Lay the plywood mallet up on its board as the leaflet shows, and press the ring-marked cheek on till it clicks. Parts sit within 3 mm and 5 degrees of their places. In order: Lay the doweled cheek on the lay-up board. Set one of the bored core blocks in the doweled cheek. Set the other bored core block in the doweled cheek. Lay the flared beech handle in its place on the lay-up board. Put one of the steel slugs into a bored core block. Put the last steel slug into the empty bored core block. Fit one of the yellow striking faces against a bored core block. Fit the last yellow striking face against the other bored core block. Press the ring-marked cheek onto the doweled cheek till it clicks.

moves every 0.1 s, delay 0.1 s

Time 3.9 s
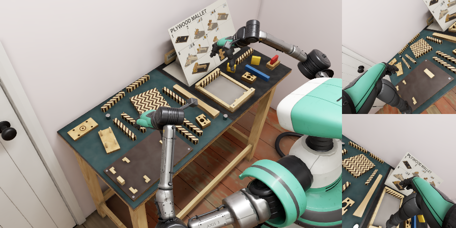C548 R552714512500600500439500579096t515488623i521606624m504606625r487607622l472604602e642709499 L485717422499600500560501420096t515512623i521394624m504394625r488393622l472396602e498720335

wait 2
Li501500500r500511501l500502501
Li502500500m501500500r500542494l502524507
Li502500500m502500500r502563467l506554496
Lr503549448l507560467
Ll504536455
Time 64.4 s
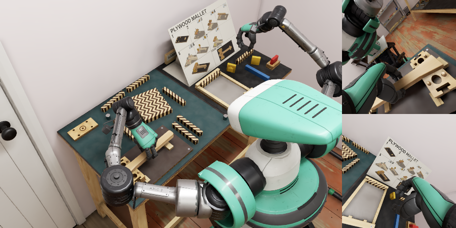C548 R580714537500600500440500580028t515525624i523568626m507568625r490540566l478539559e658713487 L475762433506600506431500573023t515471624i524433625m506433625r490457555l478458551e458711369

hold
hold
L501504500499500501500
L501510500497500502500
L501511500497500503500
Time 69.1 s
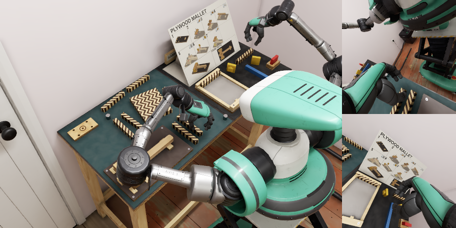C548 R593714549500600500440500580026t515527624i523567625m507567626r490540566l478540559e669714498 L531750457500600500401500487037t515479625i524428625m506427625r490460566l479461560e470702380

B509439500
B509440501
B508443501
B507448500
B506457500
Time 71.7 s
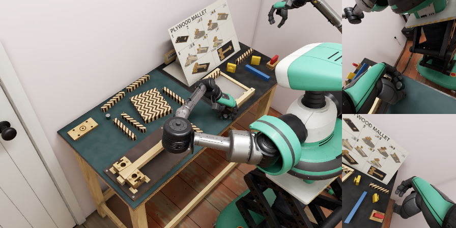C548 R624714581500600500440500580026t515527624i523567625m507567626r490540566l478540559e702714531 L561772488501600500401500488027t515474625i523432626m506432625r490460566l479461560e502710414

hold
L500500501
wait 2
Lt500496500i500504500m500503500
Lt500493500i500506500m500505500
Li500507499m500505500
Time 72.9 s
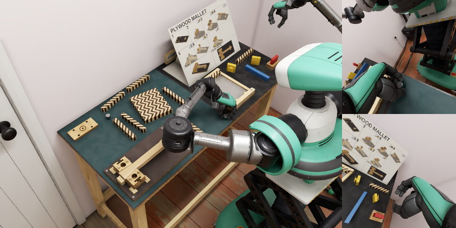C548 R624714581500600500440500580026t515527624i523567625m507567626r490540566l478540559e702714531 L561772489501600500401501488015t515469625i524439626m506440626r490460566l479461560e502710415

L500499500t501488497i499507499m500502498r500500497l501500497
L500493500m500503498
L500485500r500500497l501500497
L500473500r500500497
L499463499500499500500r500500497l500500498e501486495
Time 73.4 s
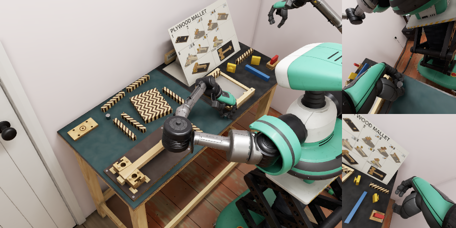C548 R624714581500600500440500580026t515527624i523567625m507567626r490540566l478540559e702714531 L561769489500600500401500488013t514467625i524440626m506439625r490460563l479461556e502709415

L495460496500497500500t502489496i499507497m500505498r500500497l500500498e500484487
L490463491500493500500t502487496i499508497r500500497l500499498e500486480
L479475481500486500500l500499498
L467486472500478500500i498508498r500499498l500499498
L456495463500472499500
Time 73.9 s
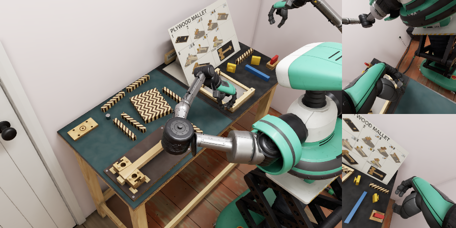C548 R624714581500600500440500580026t515527624i523567625m507567626r490540566l478540559e702713531 L556752485500600501403500477012t515467625i525440626m506439625r490460559l479460553e502703405

L450498459500468500500r500499498l500499499
L449499457499467500500
L449499457499466500500
L449500457499466500500r499498499l500499499e536525441
L449501456499466500500e538525451
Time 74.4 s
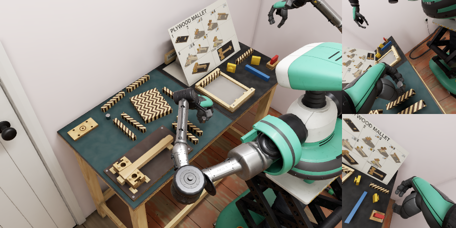C548 R624714581500600500440500580026t515527624i523567625m507567626r490540566l478540559e702713531 L530750464500600501432501427012t515467625i524440626m506439625r491459557l478459551e511713366

L448500456499466500500e537523461
L448499457499466500500e536519467
L448500457499467500500e531515476
L447500457499467501500e528510480
L447500457499466501500e524507485
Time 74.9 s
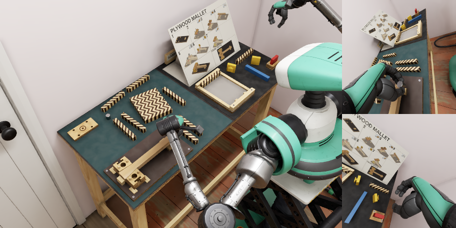C548 R624714581500600500440500580026t515527624i523567625m507567626r490540566l478540559e702714531 L503750442501600501488501401012t514467625i524440626m506439625r490457556l478458551e530725345

L447500457499466501500e519505489
L448500457499466500500e513502493
L449501458499467500500e508498495
L456501464499472501500e505498497
L465503471498477501500
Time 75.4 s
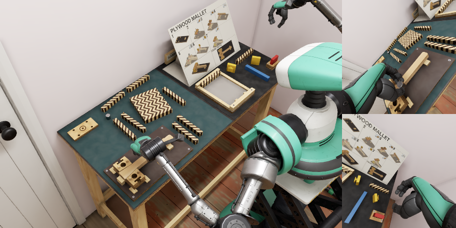C548 R624714581500600500440500580026t515527624i523567625m507567626r490540566l478540559e702713531 L475751419501600501548501412012t514467625i524440626m506439625r490457556l478458551e540727339

L476507482499485501500
L487512491499492501500t503487496i498508497m499506498
L495513496
L499510499
L500505500
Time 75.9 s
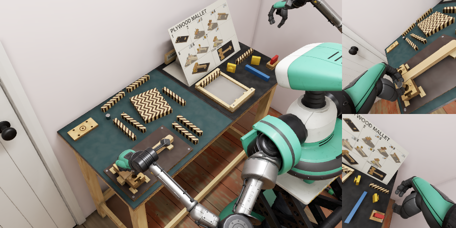C548 R624714581500600500440500580026t515527624i523567625m507567626r490540566l478540559e702714531 L464755411500600500568500427012t515467625i524440626m506440625r490457556l478458551e541726339

hold
L500500500
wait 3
L500500500500499500500
L501501499501499500500
L502503499
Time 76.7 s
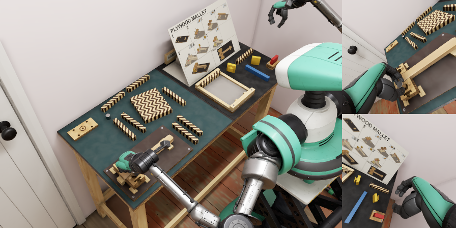C548 R624714581500600500440500580026t515527624i523567625m507567626r490540566l478540559e702714531 L464757411500600500568500427012t515467625i524440626m506440625r490457556l478458551e541726338

L502504499501500500500
L502503499
L501502499
L499503500
L498504500
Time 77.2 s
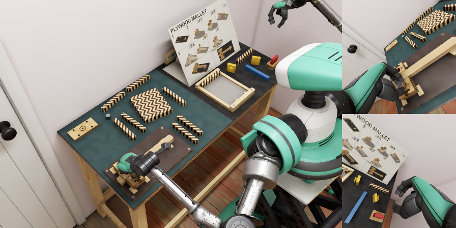C548 R624714581500600500440500580026t515527624i523567625m507567626r490540566l478540559e702714531 L464759410500600501568501427012t515467625i524440626m506440625r490457556l478458551e543727338

L498503500
L498502500
L499502500
L500503500
hold
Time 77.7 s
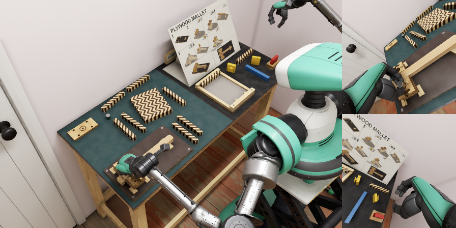C548 R624714581500600500440500580026t515527624i523567625m507567626r490540566l478540559e702714531 L463760410500600501568501427012t515467625i524440626m506440625r490457556l478458551e542726338

L501502500
Lt501487496m500504498
hold
hold
L500500500t501494499i499504499m500503499
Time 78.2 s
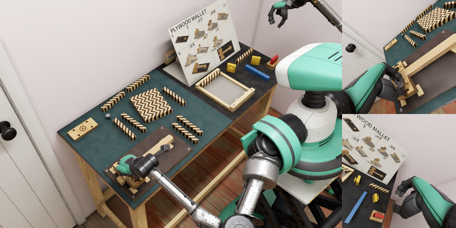C548 R624714581500600500440500580026t515527624i523567625m507567626r490540566l478540559e702714531 L464761410500600501568501427012t515467625i524440626m506440625r490457556l478458551e542726338

L500501500t501500500i500499500m500501500
Lt501501500m500499500
Lt500501500i500498500m500498500
Lt500501500i500498500m500497500
L500498499t500502500i500497500m500497500
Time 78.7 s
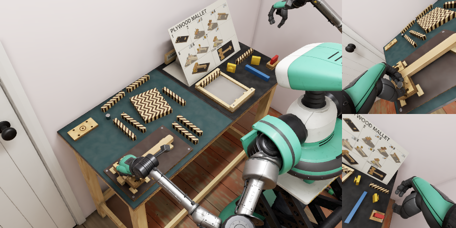C548 R624714581500600500440500580026t515527624i523567625m507567626r490540566l478540559e702714531 L464762410500600502568501427016t515469625i524438626m506438625r490457556l478458551e542726338

L500493500t500506500i500492500m500493500r500501504l500502503e499502500
L500486500t500505499i500494499m500495500l500501503e497502502
L499477503500499499500r500503504l501502505e493500503
L497473506r500501505l501500503
L492480517500499500500l500500503
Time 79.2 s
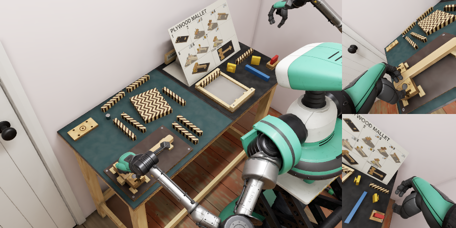C548 R624714581500600500440500580026t515527624i523567625m507567626r490540566l478540559e702713531 L464756411501600502569501428028t515474624i524431625m506431625r490459560l478460554e541727339

L486490529500498501500m501500500r500499503l500500502
L479497544500496501500r500500502
L475499554499495500500i500501500r500500502l500500501
L473500560499495500500l500500501
L472500562500494501500r500500501
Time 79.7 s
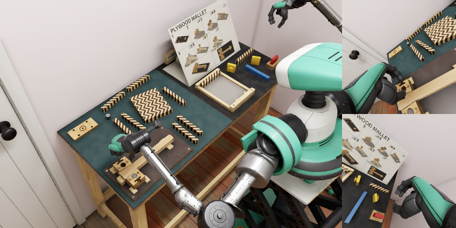C548 R624714581500600500440500580026t515527624i523567625m507567626r490540566l478540559e702714531 L455750428501600501573500431028t515475624i524431625m507431625r490459565l478460558e526720348

L471500562500494501500
L471500562500495501500l501501501
L471500562500495502500e470487559
L471499561500494502500e477486562
L472497560499494502500e483488567
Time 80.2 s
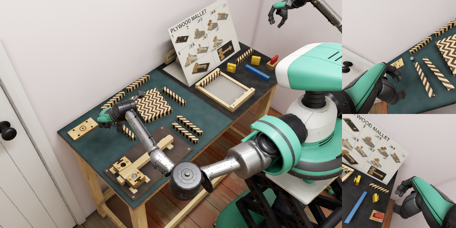C548 R624714581500600500440500580026t515527624i523567625m507567626r490540566l478540559e702714531 L441751462501600501579499438028t515475624i524432625m507431625r490460566l479461559e506712376

L474499557500495502500e489491568
L479504546500496502500
L484510533500497502500
L490518519500498501500
L495523507
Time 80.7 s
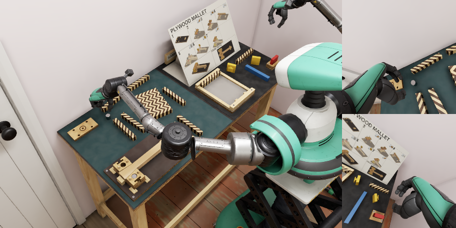C548 R624714581500600500440500580026t515527624i523567625m507567626r490540566l478540559e702714531 L429753489501600500583499445028t515475624i524432625m507431625r490460566l479461559e502709408

L498521501
L499514499
L500506499
L500501500
hold
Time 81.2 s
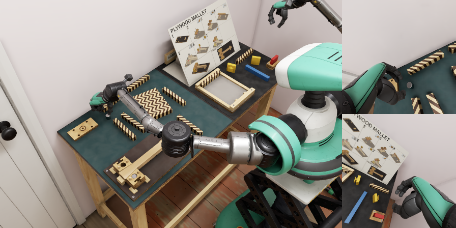C548 R624714581500600500440500580026t515527624i523567625m507567626r490540566l478540559e702714531 L428762491500600500584500446028t515475624i524432625m507431625r490460566l479461559e502712412

hold
L501502501
L502505503
L504510506500500501500
L504514507
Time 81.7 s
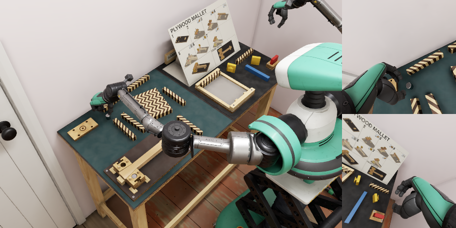C548 R624714581500600500440500580026t515527624i523567625m507567626r490540566l478540559e702714531 L428763491500600500584500446028t515475624i524432625m507431625r490460566l479461559e502712412

L503516505
L502515503
L501512501
L500507500
hold
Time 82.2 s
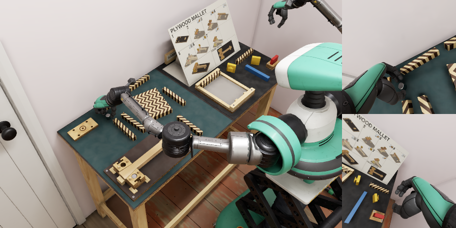C548 R624714581500600500440500580026t515527624i523567625m507567626r490540566l478540559e702714531 L429770494500600500584500446028t515475624i524432625m507431625r490460566l479461559e502715413

hold
L500500500
hold
Lt500498500i500502500m500503500
Lt500496500i500504500m500505500
Lm500505500
Lt500497500i500504500m500505500
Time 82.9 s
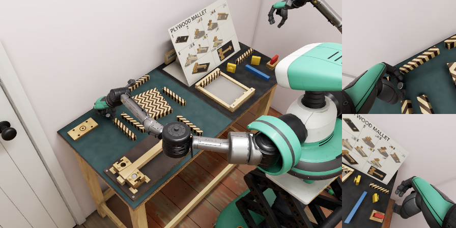C548 R624714581500600500440500580026t515527624i523567625m507567626r490540566l478540559e702714531 L429771494500600500584500446024t515473624i524434625m507434625r490460566l479461559e502716414

Lt500497500i500504500m500505500
Lt500497500i500504500m500505500
Lt500501500i500504500m500501499
Li500504500
Li500504500
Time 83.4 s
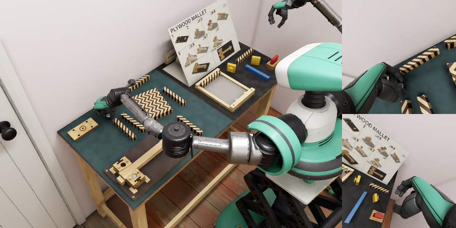C548 R624714581500600500440500580026t515527624i523567625m507567626r490540566l478540559e702714531 L429771494499600500584501446016t515471624i524440625m507439626r490460566l479461559e502716414

Li500504500
Li500505500
Lt500498500i499500500
Lt501493499i499501499m499502500r500500498l500500499
Lr500500497l500500497
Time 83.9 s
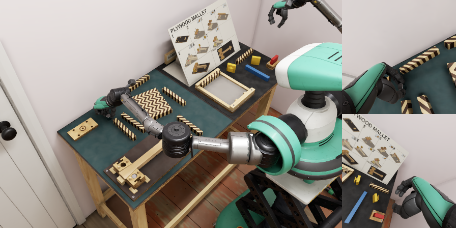C548 R624714581500600500440500580026t515527624i523567625m507567626r490540566l478540559e702714531 L429771494500600500584501446015t515472624i524445626m507439625r490460566l479461559e502716414

L500499500m500502499r500500497
L500494500t500495499i500503499m500503499r500500497l501499497
L501487500t500494498i499503499m500504498r500500497
L501475499r500500497l501499498e500488498
L500465499t500493498i499504499m500505498r500500497l500500498e501486498
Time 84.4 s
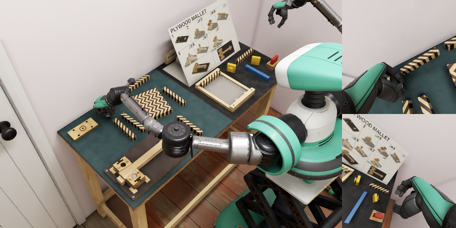C548 R624714581500600500440500580026t515527624i523567625m507567626r490540566l478540559e702714531 L429769494500600500584500446012t515469624i524444625m506439625r490460561l479460555e502715413

L501461495t500492498l500500498e500485495
L504465490500501500500t500490498i500505499r500499497l500500498e499487488
L507473479500503500500t500489497m500506498l500499498
L511484466500504499500i499504498
L515494453500504499500r500499499l500499499
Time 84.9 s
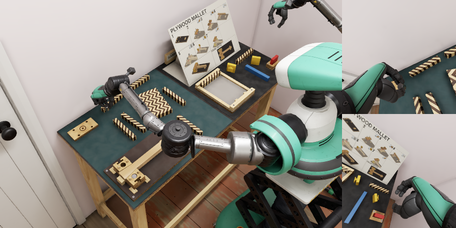C548 R624714581500600500440500580026t515527624i523567625m507567626r490540566l478540559e702714531 L431752489499600500583501444011t515469624i524446625m506440625r490459557l479459552e502708407

L519498445500505499500
L521500441500506499500
L521501440500506499500m499507497r499499499
L521501440500506498500
L521501439500507498500
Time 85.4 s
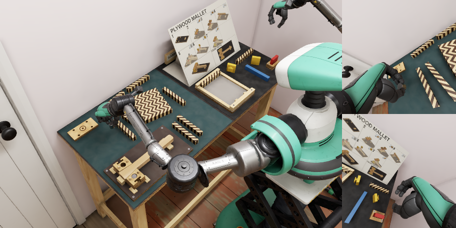C548 R624714581500600500440500580026t515527624i523567625m507567626r490540566l478540559e702714531 L440750461498600501577502437011t515468624i524445625m506440625r490458556l478458551e507712375

L521500440500507499500
Re499500500 L520500443500506499500e531515460
L517501452500505499500e527515470
L513503463500504498500
L508508476
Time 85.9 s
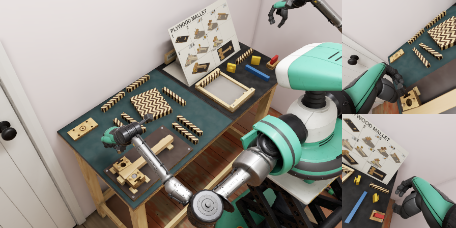C548 R624714581500600500440500580026t515527624i523567625m507567626r490540566l478540559e702714531 L450750431499600501570501429011t515468624i524445625m506440625r490457556l478458551e522719352

L504512487
L501512495499501500500t499490497i499504499
L500509499
hold
Lt499494499i500502500m500506498
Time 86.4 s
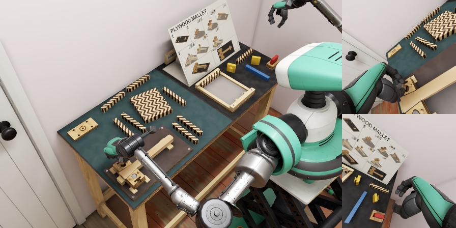C548 R624714581500600500440500580026t515527624i523567625m507567626r490540566l478540559e702714531 L452755424500600500568500427011t515468624i524445625m506440625r490457556l478458551e527721348

hold
hold
L501501500
L502502501
L502504501499501500500
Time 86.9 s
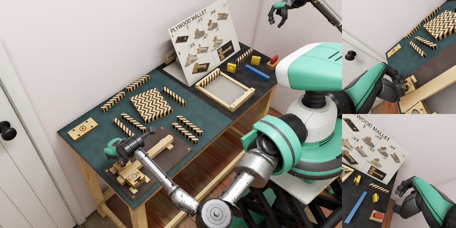C548 R624714581500600500440500580026t515527624i523567625m507567626r490540566l478540559e702714531 L452755424500600500568500427012t514469625i524446625m506440625r490457556l478458551e527721348

L502505501
L502504501
L501503500
L499503499
L498504499
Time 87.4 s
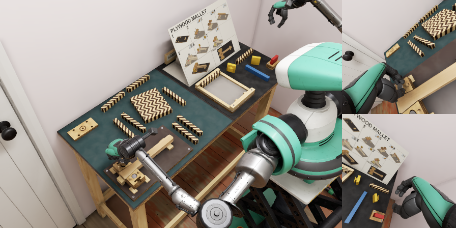C548 R624714581500600500440500580026t515527624i523567625m507567626r490540566l478540559e702714531 L453758425500600499568499426012t514469625i524446625m506440625r490457556l478458551e527721347

L498503500
L498502500
L499502500t500492498i499501499
L500503500
L501504500
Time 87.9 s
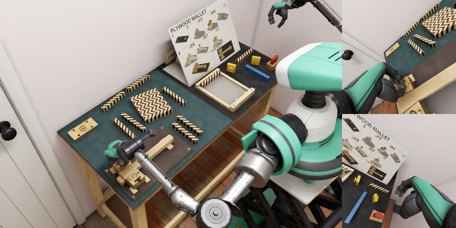C548 R624714581500600500440500580026t515527624i523567625m507567626r490540566l478540559e702714531 L452759424500600499568499426012t514469625i524446625m506440625r490457556l478458551e527721348

L501504500
L500503500
hold
hold
hold
